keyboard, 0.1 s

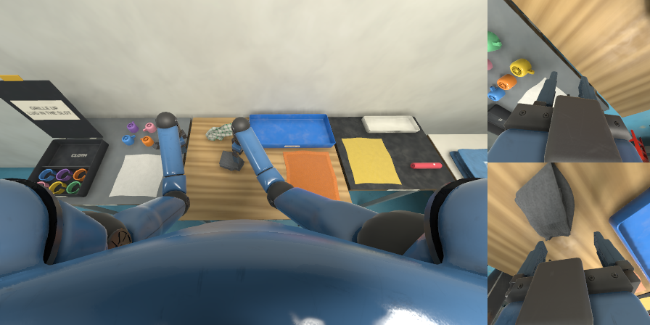R -11 754 438, 1 100 0, 53 0 85, 94. L -324 715 453, -10 99 10, 58 14 -81, 44. Base. Head 0 63. Camera 1623, 0 89 45, 100 0 0

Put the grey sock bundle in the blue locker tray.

R> a16 f1 s1 L> a10 r1 w1 k2 e1 l2
